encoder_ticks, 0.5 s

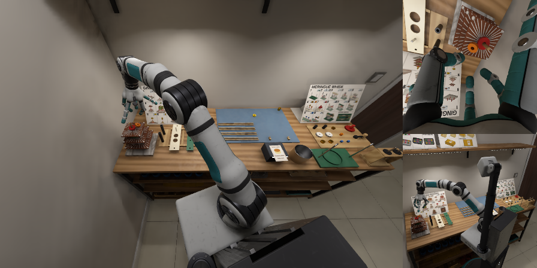R joints -22 41 59 11 74 -18, 685 304 1167, 1 21 -98, 79 60 14, 42, tips 0 -29 146, 112 -36 130, 18 24 146, -17 23 146, -112 -37 130. Torso joints 746. Base. Camera 14 162 1685, 58 -22 -78, -35 -94 0
1799,2520,2722,2178,2892,1839,42,0,-29,146,112,-36,130,18,24,146,-17,23,146,-112,-37,130,746,0,0,2048

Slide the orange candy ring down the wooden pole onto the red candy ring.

1883,2636,2699,2456,2912,1687,43,0,-30,147,112,-37,130,17,24,147,-17,23,147,-113,-37,129,746,0,0,2048
